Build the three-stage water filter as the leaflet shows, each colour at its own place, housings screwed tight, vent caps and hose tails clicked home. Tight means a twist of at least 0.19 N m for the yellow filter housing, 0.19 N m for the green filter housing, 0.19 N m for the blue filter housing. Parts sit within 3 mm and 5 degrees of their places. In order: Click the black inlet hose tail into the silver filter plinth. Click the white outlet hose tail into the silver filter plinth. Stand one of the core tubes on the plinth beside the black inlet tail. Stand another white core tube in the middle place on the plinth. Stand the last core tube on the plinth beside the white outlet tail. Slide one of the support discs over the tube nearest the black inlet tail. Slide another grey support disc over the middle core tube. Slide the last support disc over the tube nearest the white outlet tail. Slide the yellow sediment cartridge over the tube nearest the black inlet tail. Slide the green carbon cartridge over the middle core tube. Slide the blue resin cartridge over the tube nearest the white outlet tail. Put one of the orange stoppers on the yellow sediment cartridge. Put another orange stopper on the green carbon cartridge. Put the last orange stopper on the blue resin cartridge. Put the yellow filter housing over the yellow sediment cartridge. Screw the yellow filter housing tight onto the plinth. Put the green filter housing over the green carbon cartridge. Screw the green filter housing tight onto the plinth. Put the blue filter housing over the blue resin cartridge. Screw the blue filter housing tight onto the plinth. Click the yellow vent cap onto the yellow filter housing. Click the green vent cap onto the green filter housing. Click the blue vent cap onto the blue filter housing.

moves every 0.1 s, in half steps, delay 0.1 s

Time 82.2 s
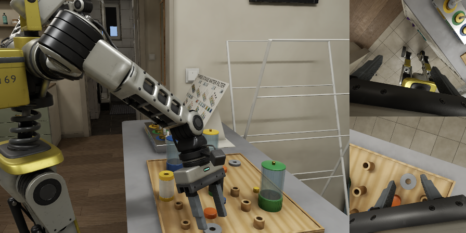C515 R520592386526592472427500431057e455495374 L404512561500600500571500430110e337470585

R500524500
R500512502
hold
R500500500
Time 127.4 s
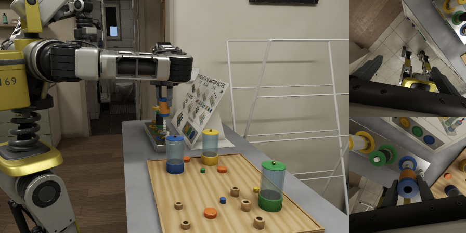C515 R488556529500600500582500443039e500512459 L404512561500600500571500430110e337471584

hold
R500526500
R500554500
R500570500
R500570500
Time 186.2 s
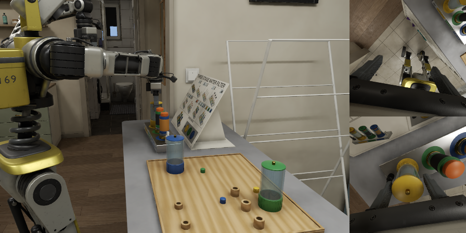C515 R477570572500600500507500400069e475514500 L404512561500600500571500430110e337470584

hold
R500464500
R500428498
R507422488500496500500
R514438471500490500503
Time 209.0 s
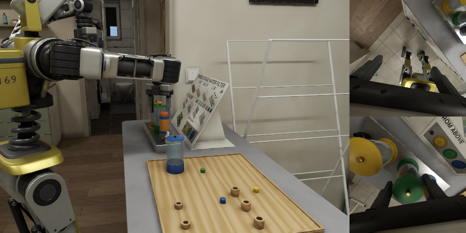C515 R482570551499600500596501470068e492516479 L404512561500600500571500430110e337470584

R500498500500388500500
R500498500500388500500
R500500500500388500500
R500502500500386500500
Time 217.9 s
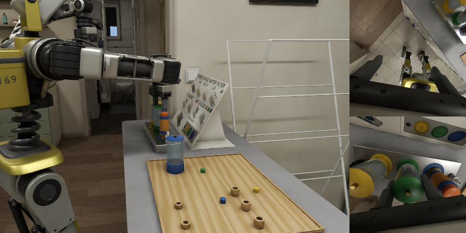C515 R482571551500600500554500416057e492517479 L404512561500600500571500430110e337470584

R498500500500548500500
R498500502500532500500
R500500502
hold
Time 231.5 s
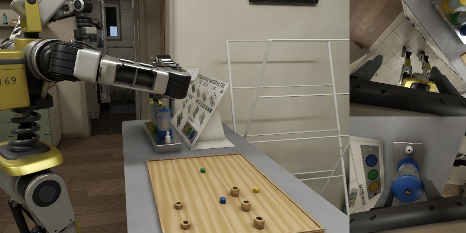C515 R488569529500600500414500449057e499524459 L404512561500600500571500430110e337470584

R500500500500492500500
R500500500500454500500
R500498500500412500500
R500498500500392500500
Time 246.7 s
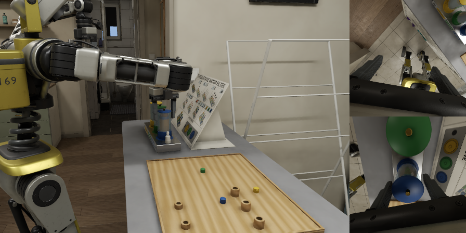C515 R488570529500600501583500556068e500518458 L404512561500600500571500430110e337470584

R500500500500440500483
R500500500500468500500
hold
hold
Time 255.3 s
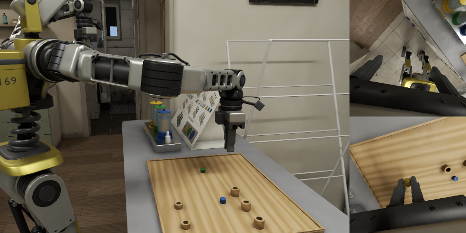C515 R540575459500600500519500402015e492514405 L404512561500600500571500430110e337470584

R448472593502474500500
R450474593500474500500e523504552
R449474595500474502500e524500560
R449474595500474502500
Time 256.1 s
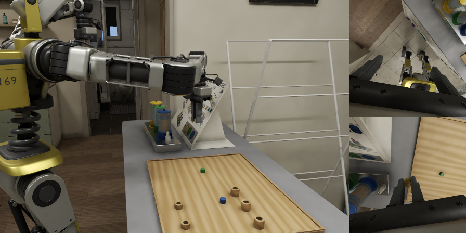C515 R517564500500600500556500417015e501516430 L404512561500600500571500430110e337470584

R449474595500474500500
R449476595500474500500
R448478593500474500500
R447480595500472500500
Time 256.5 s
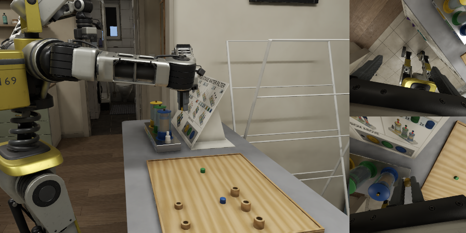C515 R505558521500600500571500430015e502515450 L404512561500600500571500430110e337470584

R447484597502472500500
R447488597502474500500
R447490595500474500500
R447492595500472500500
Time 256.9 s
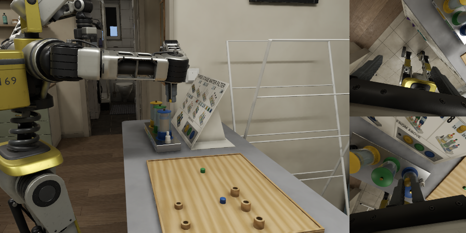C515 R493554542500600500584500446015e497513471 L404512561500600500571500430110e337470584

R447496597502474500500
R450498593502480500500
R454502585502488498500
R468512562502494498500
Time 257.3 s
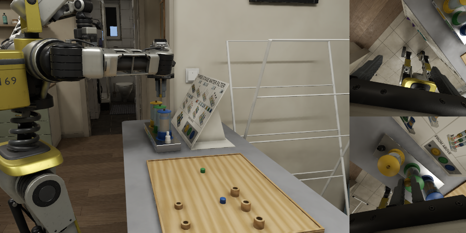C515 R482553562500600500593500462015e484509491 L404512561500600500571500430110e337470584

R479518537
R493514516500500500500
R500506506
hold
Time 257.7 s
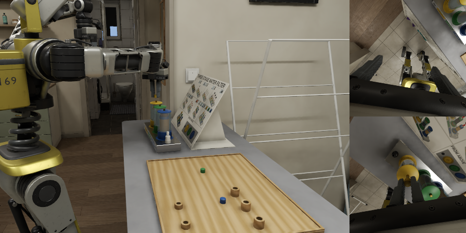C515 R476556572500600500594500465015e475509500 L404512561500600500571500430110e337470584

hold
R500512498
R500524500
R500526500
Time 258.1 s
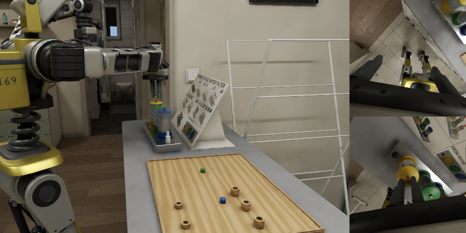C515 R477557572501600500594500465015e475509500 L404512561500600500571500430110e337470584

R500520500
R500512500
hold
hold
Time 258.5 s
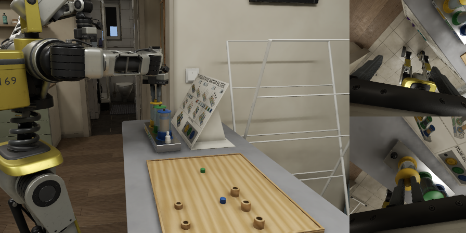C515 R477561572501600500594500465015e475512500 L404512561500600500571500430110e337470584

R500510500
R500518500
R500524500
R500530500
R500532500
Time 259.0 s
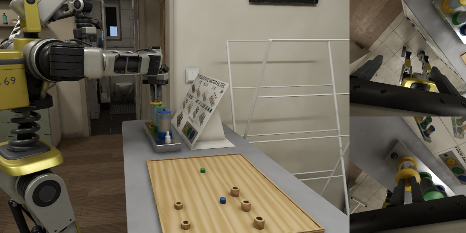C515 R477561572501600501594499465015e475512500 L403512561500600500571500430110e337470584

hold
hold
R500518498
R500508498
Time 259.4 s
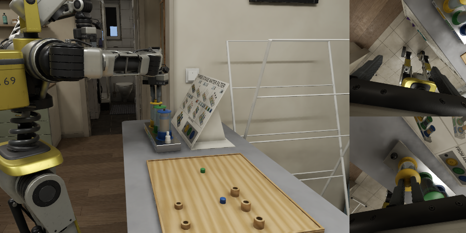C515 R477562572501600501594500465015e475512500 L403512561500600500571500430110e337470584

R500502500
R500498500
hold
R500498500
hold
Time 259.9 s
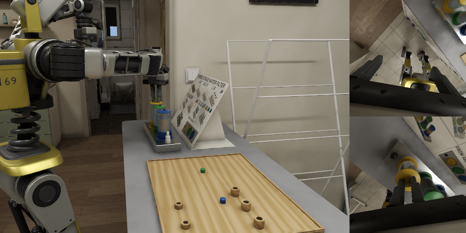C515 R477561572500600500594500465015e475512500 L404512561500600500571500430110e337471584

hold
R500488500
R500480500
R500484500
hold
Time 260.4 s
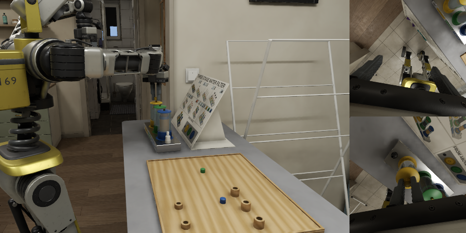C515 R477558572501600500594500465015e475510500 L404512561500600500571500430110e337470584

hold
hold
R500508500
R500514500
R500516500
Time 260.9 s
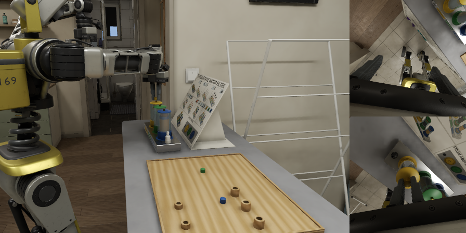C515 R477559572500600500594500465015e475510500 L404512561500600500571500430110e337470584

R500514500
R500510500
hold
hold
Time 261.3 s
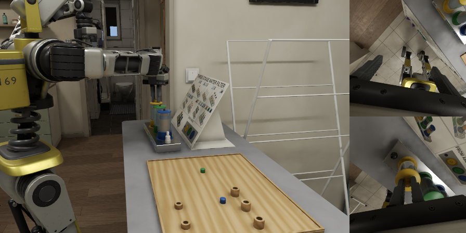C515 R477561572500600500594500465015e475512500 L404512561500600500571500430110e337470584

R500502500500500500513
R500500500
hold
hold
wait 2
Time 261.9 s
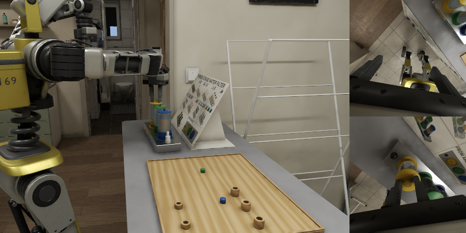C515 R477561572500600500594500465028e475512500 L404512561500600500571500430110e337470584

R500480500
R500466500500500500472
R500474502
hold
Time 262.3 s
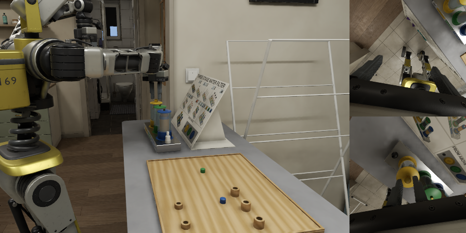C515 R477557572500600500594500465008e475510500 L404512561500600500571500430110e337470584

R500498500
R500500500
R500506500
R500512500
R502518500
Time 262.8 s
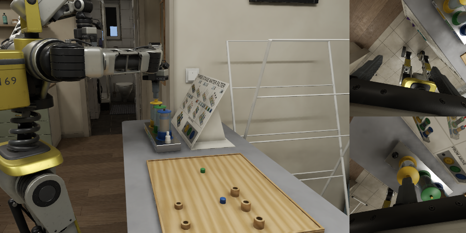C515 R477557572500600500594500465000e475509500 L404512561500600500571500430110e337470584

R502520500
R502526500
R502534500
R502536500
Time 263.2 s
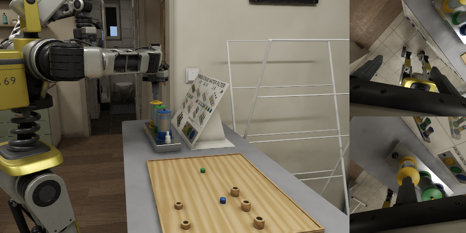C515 R477558572501600501594500465000e475510500 L403512561500600500571500430110e337470584

R502532500
R502516500
R500502500
R500494500
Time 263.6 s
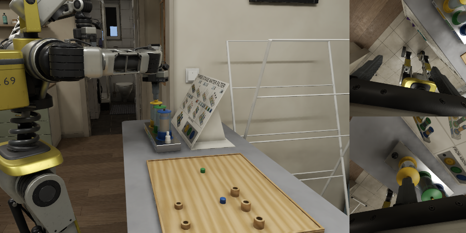C515 R477558572501600501594500465000e475510500 L403512561500600500571500430110e337471584

R500488500
hold
R500496500
hold
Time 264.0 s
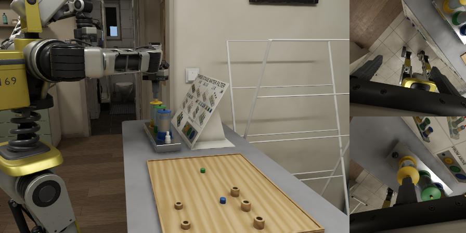C515 R477557572500600500594500465000e475509500 L404512561500600500571500430110e337471584

hold
R500500500500500500528
hold
hold
hold
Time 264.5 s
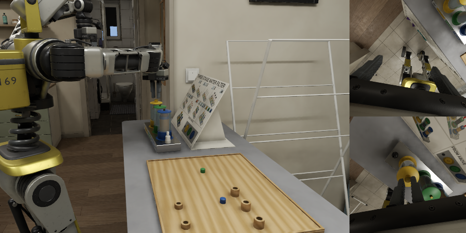C515 R477557572500600500594500465028e475509500 L404512561500600500571500430110e337470584

R500502500
R500510500
R500518500
R500520500
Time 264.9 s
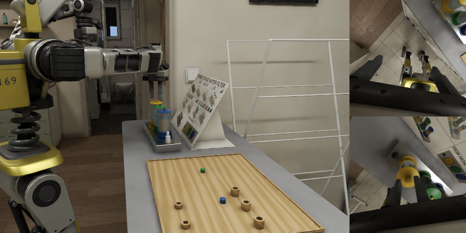C515 R477558572500600500594500465028e475509500 L404512561500600500571500430110e337470584

R500518500
R500512500
hold
hold
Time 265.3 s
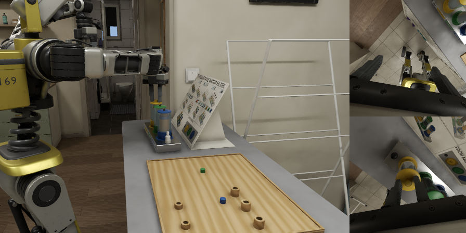C515 R477561572500600500594500465028e475511500 L404512561500600500571500430110e337470584

R500500500500500500472
hold
hold
hold
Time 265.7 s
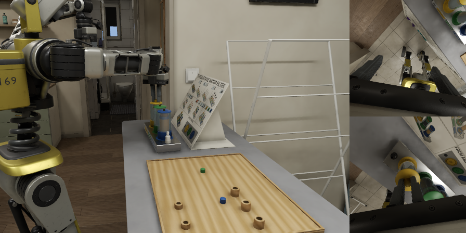C515 R477561572500600500594500465015e475511500 L404512561500600500571500430110e337470584

hold
hold
R500498500
R500496500
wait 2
R500498500500500500513
R500500500
hold
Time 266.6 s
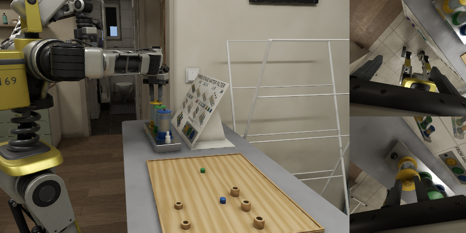C515 R477561572500600500594500465028e475511500 L404512561500600500571500430110e337470584

hold
hold
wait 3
R500486500
R500468498
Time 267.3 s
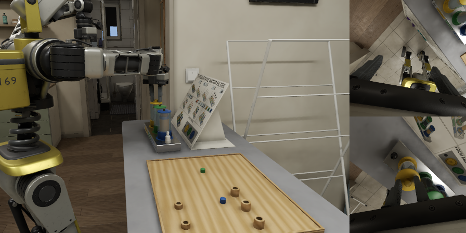C515 R477561572500600500594500465028e475511500 L404512561500600500571500430110e337470584

R505458484500504500500
R514460465500510500504
R526474438500518500500
R534492416500524500500
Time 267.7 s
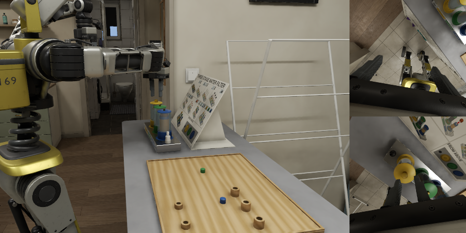C515 R478553568501600500592500461032e479508497 L404512561500600500571500430110e337470584

R539504402500528502500
R539506398500528502500
R539504396500528500500
R539504396498528500500
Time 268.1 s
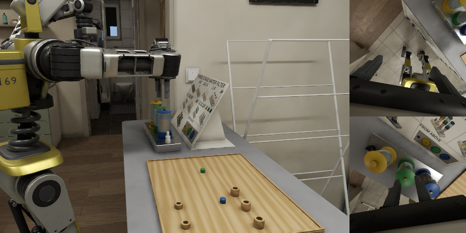C515 R486552549500600501583500444032e493511478 L404512561500600500571500430110e337471584

R541506397498528502500
R541510399498528502500
R539522402500528500500
R537536404500528500500
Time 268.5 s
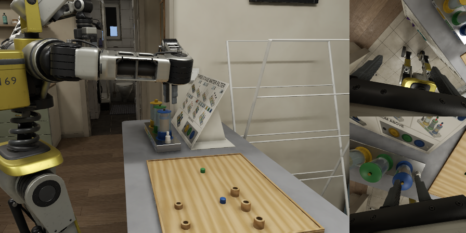C515 R495554526500600500569500428032e501513456 L404512561500600500571500430110e337471584

R536546408498526500500
R536550410498524502500
R534550410500524502500
R534550408500526500500
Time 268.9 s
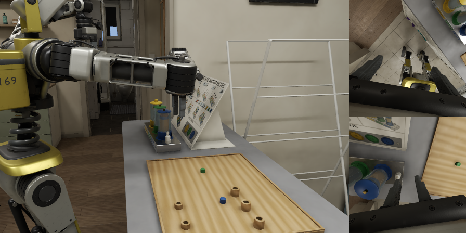C515 R503563506500600500554500416032e501517434 L404512561500600500571500430110e337470584

R536550408500526500500
R536550410500524500500
R534550410500524500500
R534550410498524500500
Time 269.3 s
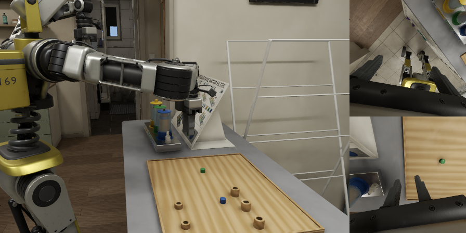C515 R510573488500600500539500408032e497517415 L404512561500600500571500430110e337470584

R536550412498522500500
R534548418500518500500
R524542436
R517534457
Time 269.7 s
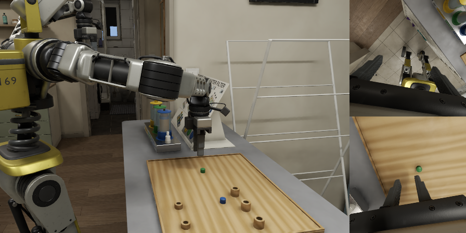C515 R519585467500600500521500402032e490514403 L404512561500600500571500430110e337470584

R507520478
hold
hold
hold
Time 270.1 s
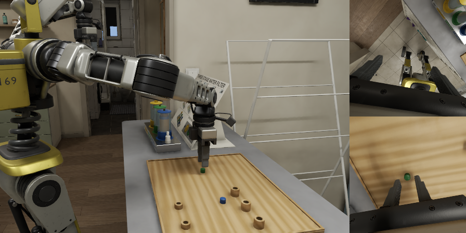C515 R521590461500600500520500402032e489514400 L404512561500600500571500430110e337470584

hold
hold
R500518502
R502536502
R502536500500502500500
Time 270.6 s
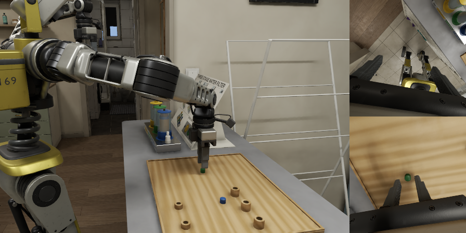C515 R521592461500600500520500402032e489514400 L404512561500600500571500430110e337470584

R500524500
R498512500
hold
hold
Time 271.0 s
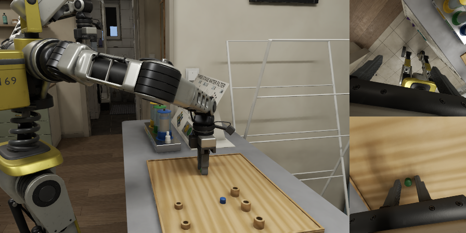C515 R521597461500600500519500402032e490516402 L404512561500600500571500430110e337470584

R500500500500500500468
hold
hold
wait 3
R500470500
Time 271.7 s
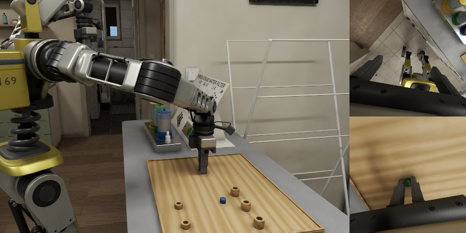C515 R521597461500600500519500402015e490516402 L404512561500600500571500430110e337470584

R500442504500498500500
R491432521500494500500
R481434543498486500500
R473440566498480500500
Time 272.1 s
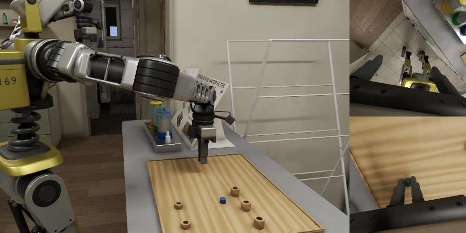C515 R520587463500600500521500402015e489514400 L404512561500600500571500430110e337470584

R466448582500476500500
R462454588500472500500e530508556
R462456590500472500500
R462456590500472500500
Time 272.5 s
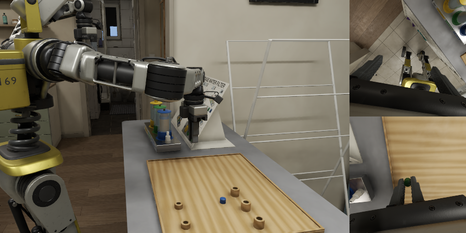C515 R513575479500600500538500408015e494516410 L404512561500600500571500430110e337470584

R462458590500472500500
R462458590500472502500
R462456590500474502500
R462456590502474500500
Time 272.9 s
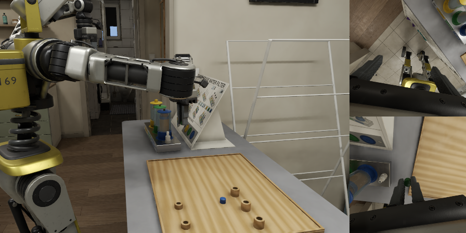C515 R505565499500600499557499418015e500517428 L404512561500600500571500430110e337470584

R462456590502472500500
R462460590500472500500
R462466592500472500500
R460480593502470500500
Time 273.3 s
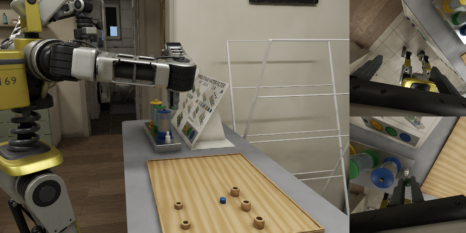C515 R496556519500600500573500432015e502516448 L404512561500600500571500430110e337470584

R457492595502470500500
R459500595500472498500
R462504592500476498500
R469512570502486500500
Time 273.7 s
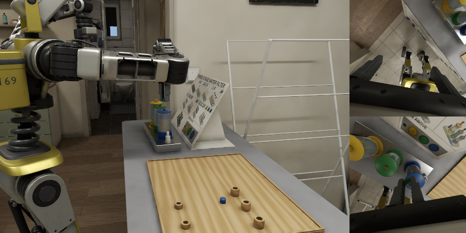C515 R487553539500600499586500449015e497514470 L404512561500600500571500430110e337470584

R481516545
R493512522
hold
R500500500500500500500
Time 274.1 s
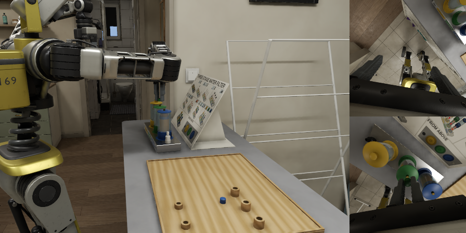C515 R482556550500600500589500455015e492514480 L404512561500600500571500430110e337470584

hold
R500502500
R500514500
R500526500
R502526498
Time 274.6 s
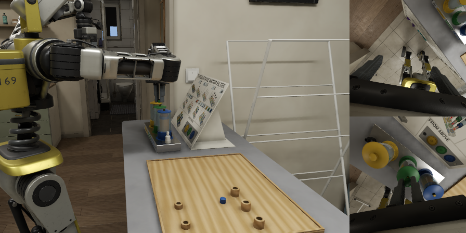C515 R482557550500600500589500455015e492514480 L404512561500600500571500430110e337470584

R502520498
R500510500
hold
hold
R500510500
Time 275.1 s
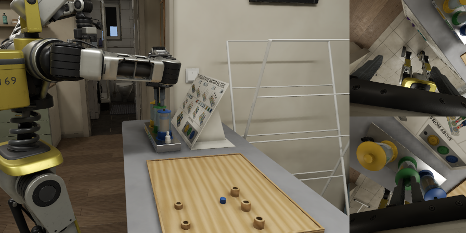C515 R482561550500600500589500455015e492516480 L404512561500600500571500430110e337470584

R500518500
R500524500
R500530500
R500532500
hold
